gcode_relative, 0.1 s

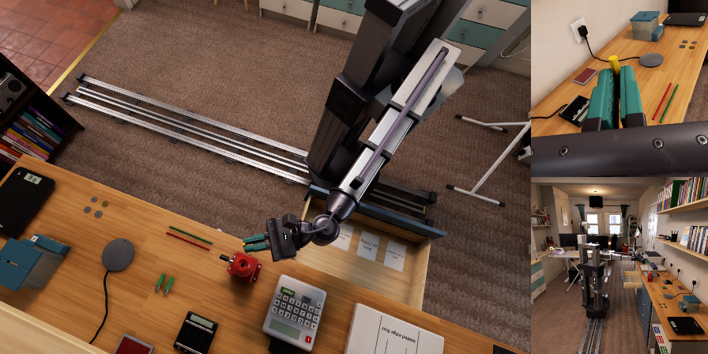R 97 -799 450, -50 -87 0, -87 50 0, 7. Base. Camera 184 -839 1094, -28 26 -92, 66 76 2

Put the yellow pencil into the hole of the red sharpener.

G91 G1 X3.6 Y-7.6 Z-0.1 A0.0 B0.0 C0.0 S5.6
